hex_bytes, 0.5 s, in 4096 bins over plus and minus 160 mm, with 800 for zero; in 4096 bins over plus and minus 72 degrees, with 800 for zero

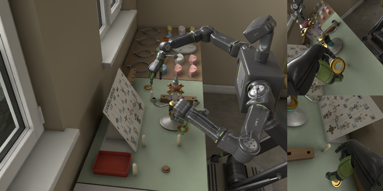R 65 991 1599, 1 100 0, -70 0 -71, 47, tips 15 4 124, 15 89 125, 6 43 74, -10 40 66, -21 39 59. L 176 940 1078, -1 100 0, -12 0 -99, 35, tips 15 -12 124, 15 -79 125, 6 -45 63, -10 -42 56, -21 -41 51. Base. Camera 1106, -1 57 82, 100 2 0

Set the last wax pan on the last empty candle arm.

3D7704AE68087F884E80E800800800800800800800800800800800800800800800C374DF6107F97FE8E2CBD8008008008008008008007F07F47FC7F77F47FB7F57F3800800800
